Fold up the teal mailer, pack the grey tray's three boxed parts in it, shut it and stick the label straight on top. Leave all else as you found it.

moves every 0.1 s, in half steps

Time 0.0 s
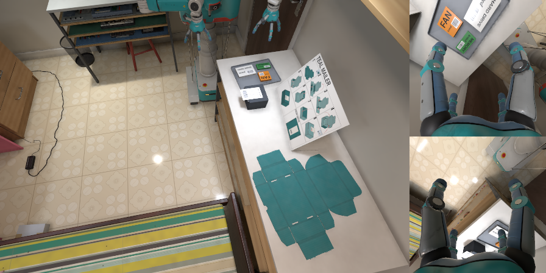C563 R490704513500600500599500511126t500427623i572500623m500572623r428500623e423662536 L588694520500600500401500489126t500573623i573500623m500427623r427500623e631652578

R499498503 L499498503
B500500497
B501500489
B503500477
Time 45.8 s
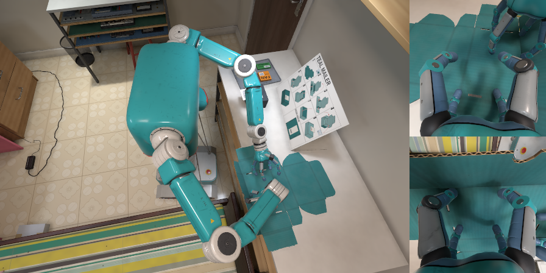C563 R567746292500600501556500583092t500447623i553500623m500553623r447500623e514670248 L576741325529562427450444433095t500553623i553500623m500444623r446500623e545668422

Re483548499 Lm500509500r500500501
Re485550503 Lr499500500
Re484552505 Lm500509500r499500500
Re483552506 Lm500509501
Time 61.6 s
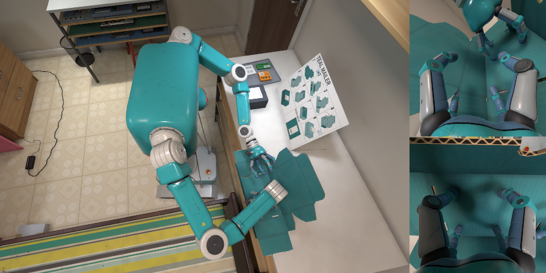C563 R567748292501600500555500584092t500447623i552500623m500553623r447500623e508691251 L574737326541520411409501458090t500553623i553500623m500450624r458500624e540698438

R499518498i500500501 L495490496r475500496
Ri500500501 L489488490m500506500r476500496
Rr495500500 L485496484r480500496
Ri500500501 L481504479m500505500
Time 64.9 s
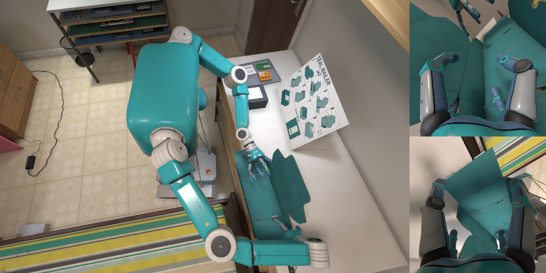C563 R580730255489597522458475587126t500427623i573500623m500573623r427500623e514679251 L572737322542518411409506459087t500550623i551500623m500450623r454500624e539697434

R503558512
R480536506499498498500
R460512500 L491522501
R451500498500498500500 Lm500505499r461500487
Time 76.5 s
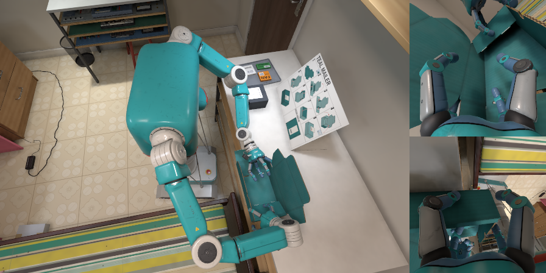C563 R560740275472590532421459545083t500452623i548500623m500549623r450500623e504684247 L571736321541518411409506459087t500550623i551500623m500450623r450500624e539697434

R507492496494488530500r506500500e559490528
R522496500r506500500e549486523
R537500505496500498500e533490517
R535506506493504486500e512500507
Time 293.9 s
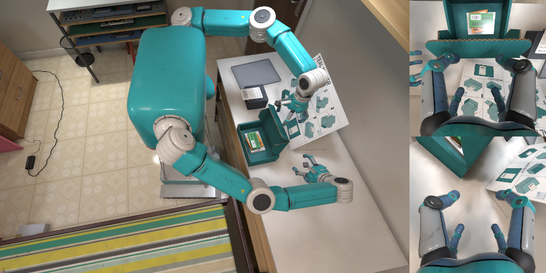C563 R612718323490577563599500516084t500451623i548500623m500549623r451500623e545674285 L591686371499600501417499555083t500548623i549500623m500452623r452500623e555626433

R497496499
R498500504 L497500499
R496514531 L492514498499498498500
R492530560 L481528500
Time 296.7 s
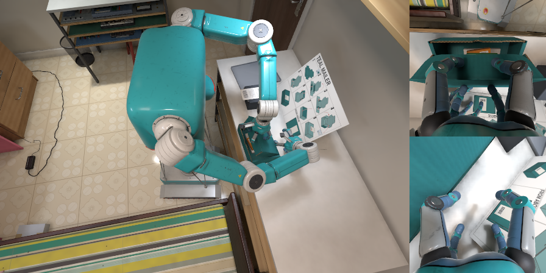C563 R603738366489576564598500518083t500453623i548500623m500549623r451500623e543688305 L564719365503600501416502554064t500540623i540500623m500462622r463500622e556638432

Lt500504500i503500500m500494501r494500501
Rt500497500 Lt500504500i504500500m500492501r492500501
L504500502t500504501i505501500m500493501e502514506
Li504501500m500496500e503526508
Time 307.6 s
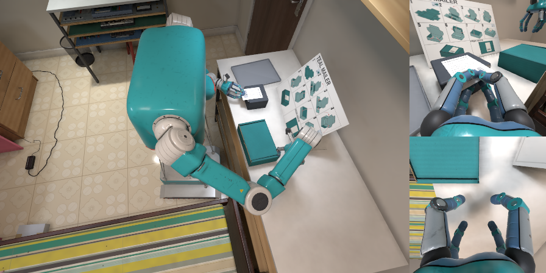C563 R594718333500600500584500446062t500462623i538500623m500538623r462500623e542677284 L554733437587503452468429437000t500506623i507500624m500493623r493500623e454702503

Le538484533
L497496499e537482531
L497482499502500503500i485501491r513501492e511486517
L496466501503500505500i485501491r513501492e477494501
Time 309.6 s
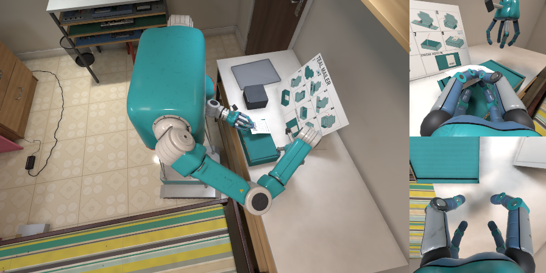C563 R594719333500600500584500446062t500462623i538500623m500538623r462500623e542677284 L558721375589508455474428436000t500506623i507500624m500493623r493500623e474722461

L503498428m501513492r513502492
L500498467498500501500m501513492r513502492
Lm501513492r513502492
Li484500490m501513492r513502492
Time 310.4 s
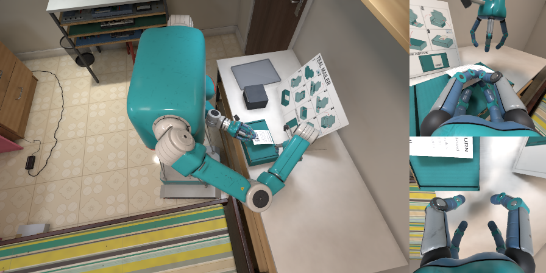C563 R592719340500600501584500446062t500462623i538500623m500538623r462500623e544677287 L559722363589508456476425438000t500506623i507500624m500493623r493500623e475722449

R476510602498502501500e523498561 L502518484490502525500m501513493r513502492
R475524597e513514568 L501518494492502532500m501513492r513502492
R478538591 L499512498491502534500m501513492r513502492
R484536563 L499508498494502528500m501513492r513502492
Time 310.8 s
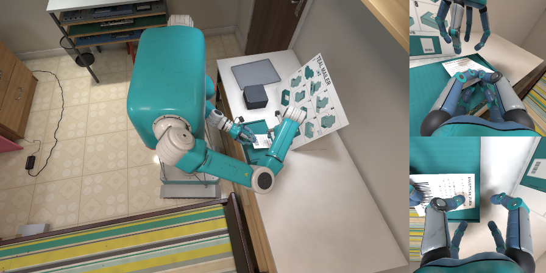C563 R588724359499600500584500445062t500462623i538500623m500538623r462500623e547679302 L559726360586522454490418443000t500506623i507500624m500493623r493500623e477722447

R493516526 Lm501513493r513502493
Lm501512493r513502493
Lm501512493r513502493
L498498501m502513492r513502492
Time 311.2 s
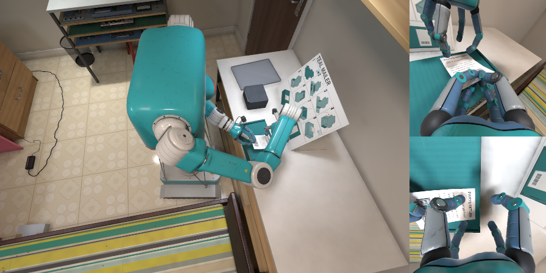C563 R586727364499600500584500445062t500462623i538500623m500538623r462500623e547680305 L559727360583528453497417445000t500506623i507500624m500493623r493500623e478722447

L498498501m502513492r513502492
R498500501 Li484501489m502513492r513502492
R498510501 Li483501489m502512492r512502492
R498520501 Li483501489m502512492r512502492
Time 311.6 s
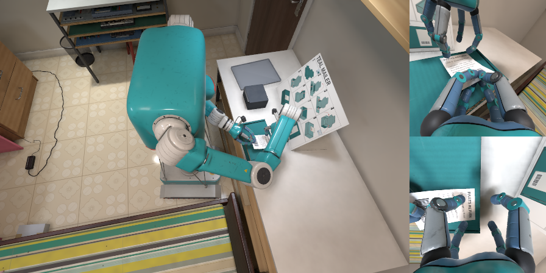C563 R586728364499600500584500445062t500462623i538500623m500538623r462500623e547681305 L559727360583528453497417445000t500506623i506500623m500493623r493500623e478722447

R499522498 Li484501490m502512493r512502493
R499518498 Li483501489m502512493r512502493
R498514501 Li483501489m502512493r512502493
R498512501 Li485500491m501512493r512502493
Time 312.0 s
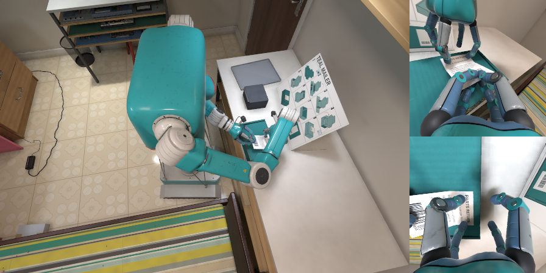C563 R587732364499600500584500445062t500462623i538500623m500538623r462500623e546682305 L559727360583528453497417445000t500506623i506500623m500493623r493500623e478722447

R498512501 Lm501512493r512502493
Lt501489493i484500490m502513492r513503492
Rt500499500 Lt501487493i482500489m502515491r515503491
Lt501488493i484500490m502513492r513503492
Lt500492496i488500493m501510495r510502495
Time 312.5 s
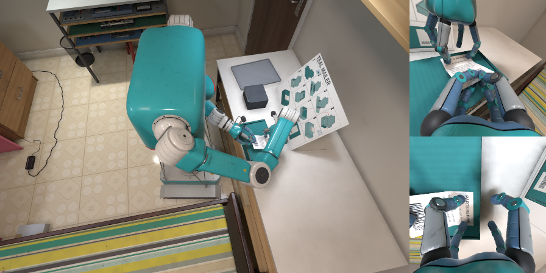C563 R587733364499600499584501445062t500462623i538500623m500538623r461500622e546682306 L559727360583528453497417445000t500506623i506500623m500493623r493500623e478722447

Lt500498498i496500498m500503498r503501498
Lt500501500i501500500m500499500r499500500
Lt500502500i502500500m500498500r498500500
Rr501500502 Lt500503500i503500500m500496500r497500500
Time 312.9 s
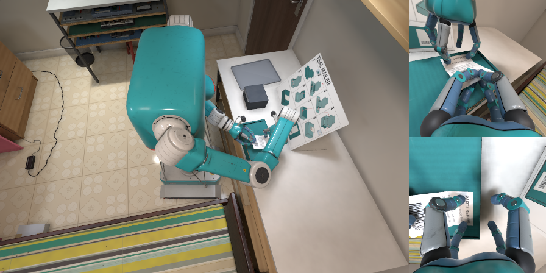C563 R587733364499600499584501445062t500462623i538500623m500538623r461500622e546682306 L559727360583528453497417445003t500508624i509500624m500492623r491500623e478722447

Lt500505500i505500500m500495500r496500500
Rt500498501 Lt500512499i512500499m500486499r486500499
Lt500513500i513500500m500482500r486500500
Li510500500m500481500r490500501
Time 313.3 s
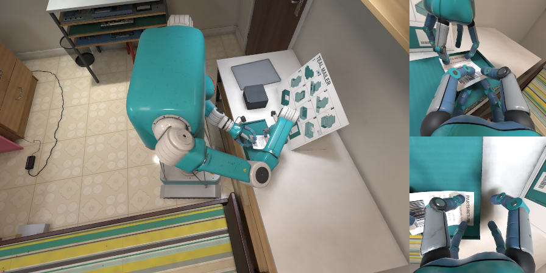C563 R587733364499600499584500445063t500461623i538500623m500538623r462500623e546682306 L559727360583528452497416445023t500519623i518500623m500482622r481500622e478721447

Rt500499500 Lt500504500m500485500r496500501
Lm500487500r499500500
hold
Lm500490501
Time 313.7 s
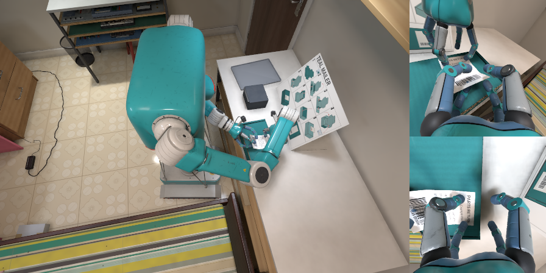C563 R586733364499600499584500445063t500461623i538500623m500538623r462500623e546682306 L559726360583528452496416445034t500523623i523500624m500475621r477500623e478721447

hold
Rr500500501 Lm500491502
hold
Rt500501500
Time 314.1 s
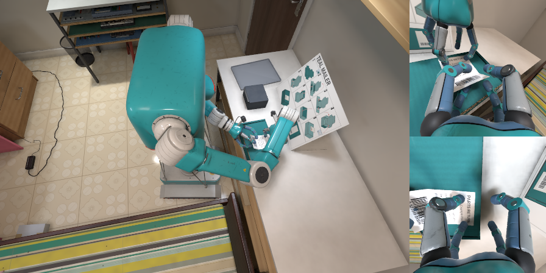C563 R586733364499600499584500445063t500461623i538500623m500538623r462500623e546682306 L559726360583528452497417445036t500523623i523500624m500473622r477500623e478721447

Rr499500502 Lm500493502
L499508506m500494502
L491506504m500495502
L481504500
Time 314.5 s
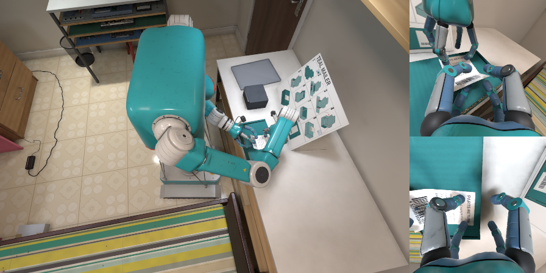C563 R586733364499600499584500445063t500462623i538500623m500538623r462500623e546682306 L559726360583528453497417445036t500523623i523500624m500473624r477500623e478721447

L472502497
L463500495m500498499
R499510496502500496500 L455498493m500500498
Rr500500501 L456498495m500500498
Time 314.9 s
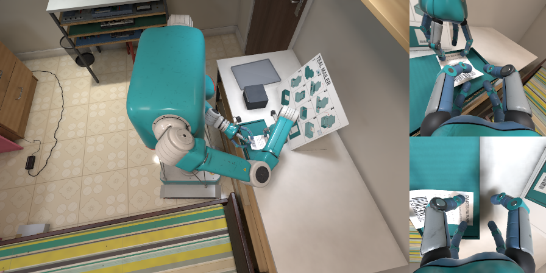C563 R586733365499600499583500445063t500462623i538500623m500538623r461500623e546682306 L552726359583528452496417445037t500523623i523500624m500473624r477500623e473721447

L476498496m500499499
Lm500501500
Lm500504500
L502498499m500504500
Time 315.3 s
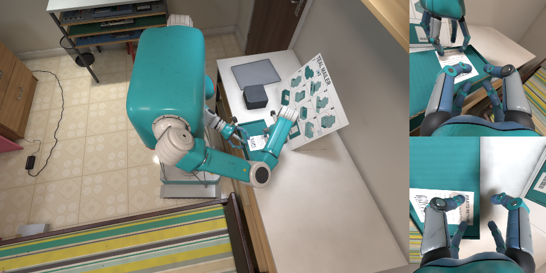C563 R586733365500600499584500445063t500462623i538500623m500538623r462500623e546683306 L549726358583528453497417445036t500523623i523500624m500473623r477500623e470721446

hold
Lm500502500
L502500499
hold
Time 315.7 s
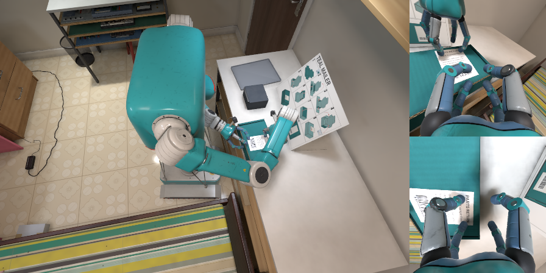C563 R586733365500600499584500445063t500462623i538500623m500538623r462500623e546683306 L549726358583528453497417445033t500523623i523500624m500476623r477500623e470721446

Rt500499500
L503498501
hold
Lt500501500r499500500
R501504497 L495496522t500509500i509500500m500491500r491500500
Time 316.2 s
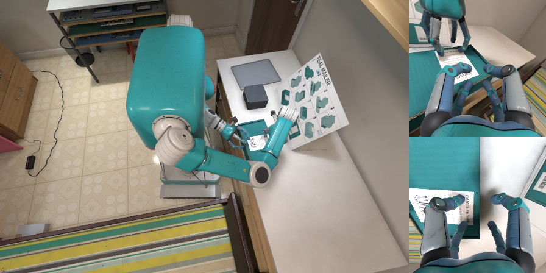C563 R586733365500600499583500445063t500462623i538500623m500538623r462500623e546683306 L549726358583528453497417445033t500523623i523500624m500477623r477500623e470721446

R499492496 L489490560t500517500i517500500m500483500r483500500
R495484496 L483484587t500517500i518500500m500482500r482500500
R487478499 L482482593
R477480501t500501500r501500499 L481482591t500505500
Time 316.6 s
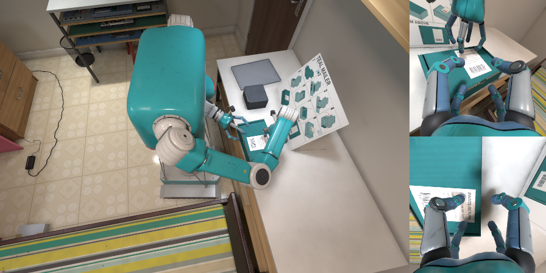C563 R585730364500600500584500445063t500461623i538500623m500538623r461500624e546682304 L546723374583528453497417445068t500541623i540500624m500460623r460500623e466721461

R469486501 L485480591
R464492500 L488478591
R462496496 L488478591
R462502494 L488478591
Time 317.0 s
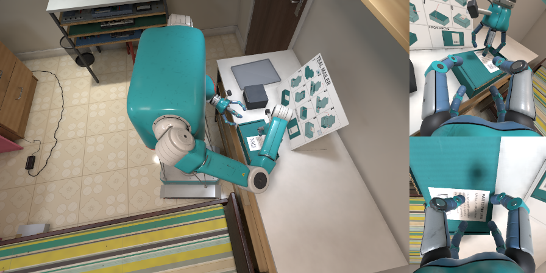C563 R579729364500600500584500445063t500462623i538500623m500538623r462500623e544685301 L544720391583529452497417445072t500543623i542500624m500457623r457500623e462717481

R462506494 L490476590
R472510494 L493480567
R486514497 L495490529
R497516499
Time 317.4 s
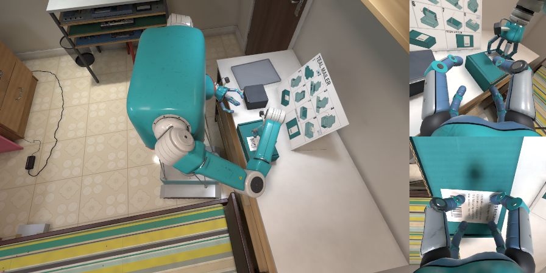C563 R572731363500600500584500445063t500462623i538500623m500538623r462500623e541687299 L542716408583529452497416445072t500543623i542500624m500457623r457500623e460710494

R500516500
R496502501
R487486499e503494493
R481480496e506488484
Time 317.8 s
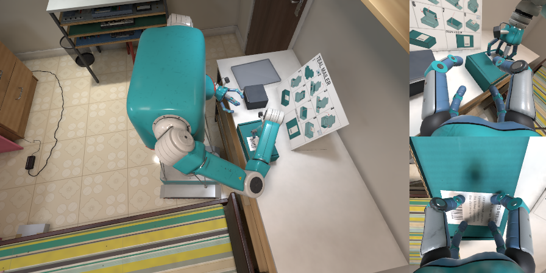C563 R571732363500600500584500445063t500462623i538500623m500538623r462500623e541688298 L542716408583528453497417445072t500543623i542500624m500457623r457500623e460710494

R472484494e506484480 L500498500
R472496494e501490480
R478506495e497500488
R486514497
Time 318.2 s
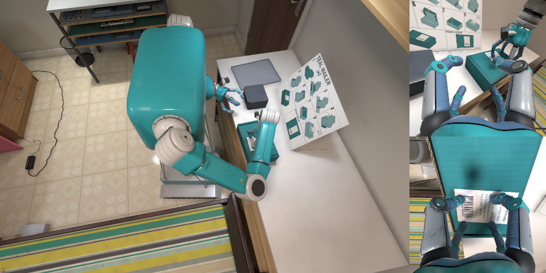C563 R566731362500600500584500445063t500462623i538500623m500538623r462500623e542686294 L542716408583528453497417445072t500543623i542500624m500457623r457500623e460710494

R494516499
R498498497
R498468494
R502454477e511468476
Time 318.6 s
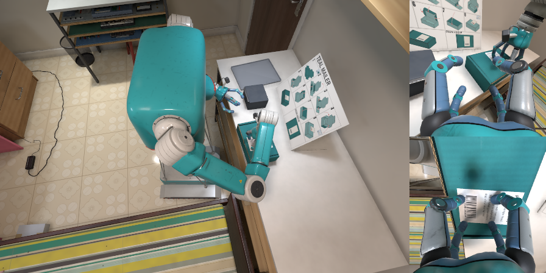C563 R565730361500600500584500445063t500462623i538500623m500538623r462500623e541686294 L542716408583528453497417445072t500543623i542500624m500457623r457500623e460710494

R504456455e510454453
R507464431e496460436
R507470416e482472428
R509474411e472474425
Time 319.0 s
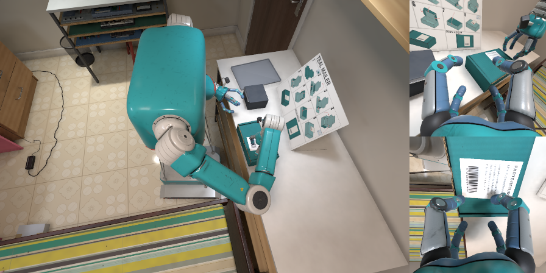C563 R567722347500600500584500445063t500462623i538500623m500538623r462500623e541678281 L542716408583528453497417445072t500543623i542500624m500457623r457500623e460710494

R509474408
R509474408
R508474409
R510474410
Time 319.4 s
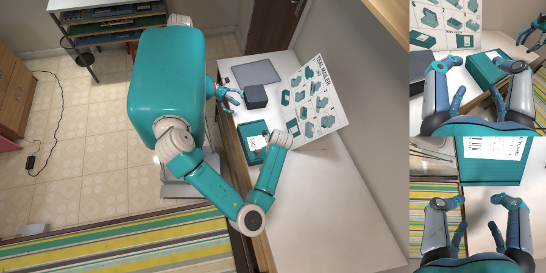C563 R569718330500600500584500445063t500462623i538500623m500538623r462500623e533671265 L542716408583528453497417445072t500543623i542500624m500457623r457500623e460710494

R510474410
R507480433
R502490470
hold
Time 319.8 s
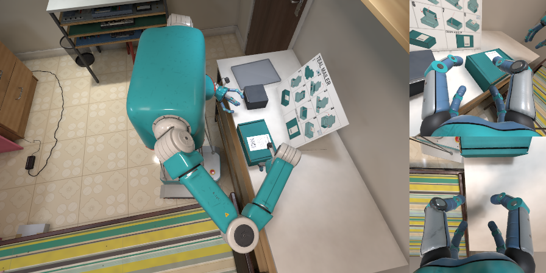C563 R571713314500600500584500445063t500462623i538500623m500538623r462500623e527666257 L542716408583528453497417445072t500543623i542500624m500457623r457500623e460710494

hold
R498498501
hold
hold
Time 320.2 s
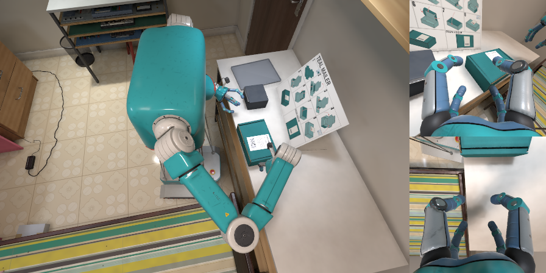C563 R571713314500600500584500445063t500462623i538500623m500538623r462500623e527666257 L542716408583528453497417445072t500543623i542500624m500457623r457500623e460710494

L498498501
hold
hold
hold
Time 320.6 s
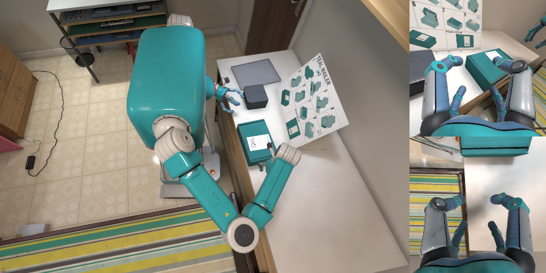C563 R571713314500600500584500445063t500462623i538500623m500538623r462500623e527666257 L542716408583528453497417445072t500543623i542500624m500457623r457500623e460710494

done
